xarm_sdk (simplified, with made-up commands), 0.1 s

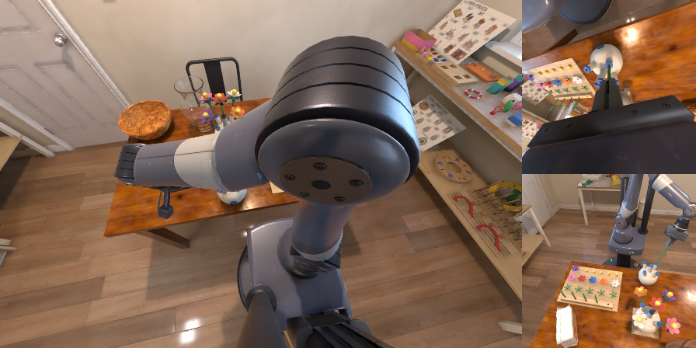R 273 293 261, 27 -23 -94, -1 97 -24, 5. Base. Head -8 60. Camera 7 145 745, 50 -7 -86, -13 -99 0
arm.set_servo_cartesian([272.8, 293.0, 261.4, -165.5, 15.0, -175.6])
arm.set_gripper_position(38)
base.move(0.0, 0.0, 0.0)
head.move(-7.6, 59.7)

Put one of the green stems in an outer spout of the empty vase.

arm.set_servo_cartesian([275.3, 289.7, 250.8, -165.4, 15.2, -175.6])
arm.set_gripper_position(0)
